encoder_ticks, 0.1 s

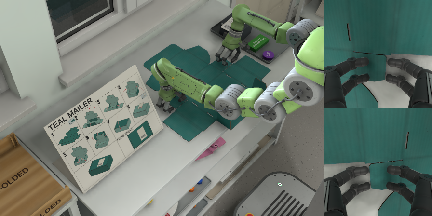R joints 4 21 40 23 47 -102 -64, 604 -166 4, 0 25 -97, -1 97 25, 33, tips 18 -25 130, 18 24 130, -18 24 131, -18 -24 130. L joints 6 26 18 47 51 -112 -59, 603 191 4, 0 -26 -97, 0 97 -26, 33, tips 18 25 130, 18 -24 131, -18 -25 131, -18 24 131. Torso joints 710. Base. Camera -204 1071 1370, 46 -46 -76, -71 -70 0
2088,2282,2501,2313,2577,887,1323,33,18,-25,130,18,24,130,-18,24,131,-18,-24,130,2120,2347,2251,2578,2633,770,1374,33,18,25,130,18,-24,131,-18,-25,131,-18,24,131,710,0,0,2048

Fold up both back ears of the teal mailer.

2081,2283,2499,2312,2578,891,1328,32,18,-24,130,18,24,130,-18,24,131,-18,-24,130,2112,2346,2250,2577,2634,774,1379,33,18,25,132,18,-25,131,-18,-25,131,-18,25,131,710,0,0,2048
